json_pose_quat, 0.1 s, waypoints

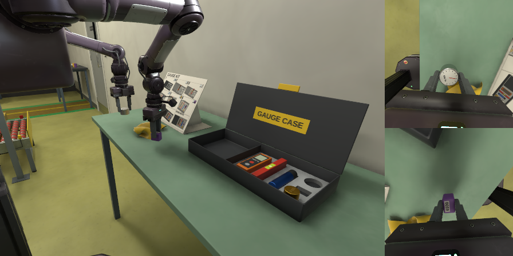R 439 11 890, 0 0 -100, -91 -41 0, 27. L 476 343 925, 1 0 -100, 99 -11 1, 46. Base. Camera -37 -673 1229, 67 66 -36, 70 -71 1
{"right": {"position": [0.439, 0.011, 0.890], "rotation": [0.001, 0.839, -0.544, -0.001], "gripper": 0.027}, "left": {"position": [0.476, 0.343, 0.925], "rotation": [0.004, 0.743, 0.669, 0.003], "gripper": 0.046}, "base": [0.000, 0.000, 0.000]}

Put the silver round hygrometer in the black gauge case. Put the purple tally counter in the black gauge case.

{"right": {"position": [0.444, 0.010, 0.893], "rotation": [0.002, 0.883, -0.469, -0.001], "gripper": 0.001}, "left": {"position": [0.469, 0.333, 0.935], "rotation": [0.003, 0.680, 0.733, 0.000], "gripper": 0.036}, "base": [0.000, 0.000, 0.001]}
